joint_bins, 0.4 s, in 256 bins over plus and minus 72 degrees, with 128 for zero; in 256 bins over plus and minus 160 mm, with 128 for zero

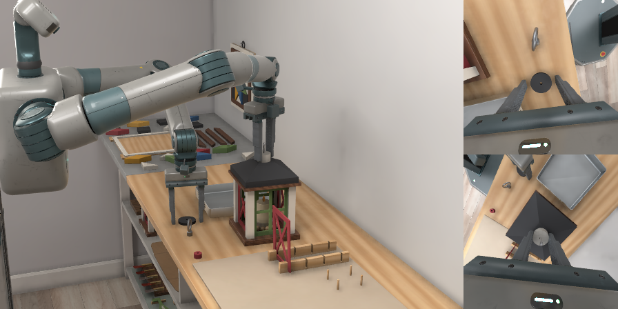R joints 110 8 -113 69 -64 79 114, 703 -13 250, 0 0 -100, 86 50 0, 39. L joints 89 30 -116 117 76 -67 -5, 492 119 12, 0 0 -100, -100 9 0, 76. Torso joints 736. Base. Camera 89 -1940 918, 25 92 -31, 97 -26 -1

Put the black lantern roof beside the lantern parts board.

135 127 136 121 131 141 125 59 136 129 130 132 136 125 119 152 127 128 128 128
